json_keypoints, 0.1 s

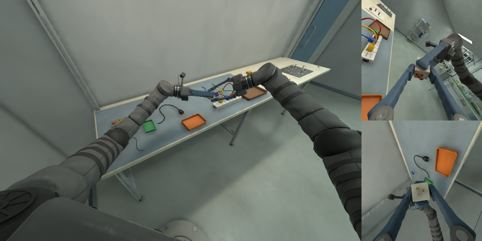R 700 0 235, 5 83 -55, -42 -48 -77, 38. L 696 16 236, 25 -96 -13, -76 -28 59, 39. Camera 100 21 589, 70 19 -69, 26 -97 0
{"right": {"points": [694.1, -99.3, 301.9, 712.8, 14.6, 257.9, 688.0, -13.6, 213.1]}, "left": {"points": [665.8, 131.5, 250.7, 673.7, 8.3, 253.2, 718.1, 24.5, 218.3]}}

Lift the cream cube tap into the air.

{"right": {"points": [693.8, -99.5, 301.8, 710.4, 11.8, 253.7, 690.2, -11.3, 217.2]}, "left": {"points": [665.9, 131.7, 251.3, 667.4, 6.1, 258.5, 724.8, 27.1, 213.5]}}
